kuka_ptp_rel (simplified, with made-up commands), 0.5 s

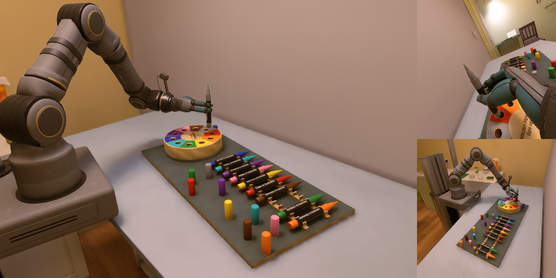R joints -35 42 2 105 87 -75 46, 551 122 154, 96 -7 -28, -7 -100 1, 11, tips 13 29 105, 17 52 105, 3 53 105. Torso joints 552. Base. Camera 63 -745 474, 44 80 -40, 86 -51 -7

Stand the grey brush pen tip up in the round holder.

PTP_REL {A1 -1.52, A2 3.43, A3 0.10, A4 -3.36, A5 -0.13, A6 -2.83, A7 2.29}
GRIP(0.0)
